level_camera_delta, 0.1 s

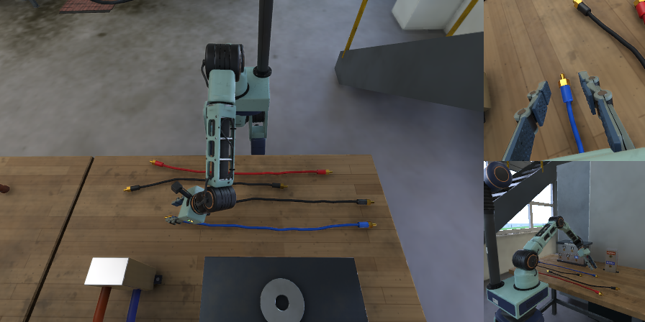R -255 777 281, -65 75 15, 20 -2 98, 48. Base. Camera 865, -2 85 53, 100 3 0

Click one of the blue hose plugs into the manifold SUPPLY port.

R500514501499500499488 B500500500
